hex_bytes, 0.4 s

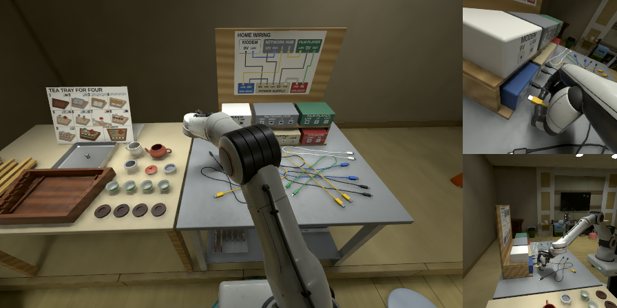R -5 620 725, 4 94 33, 99 -8 13, 3, tips 24 49 154, 26 82 156, 9 64 91, -14 60 82, -31 58 74. Base. Head -2 42. Camera 651, 0 67 74, 100 0 0

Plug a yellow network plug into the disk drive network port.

8868128277F37F981EFFF8017ED8078017FE8037F38007F48018057EE7FF8067F6800800800800800
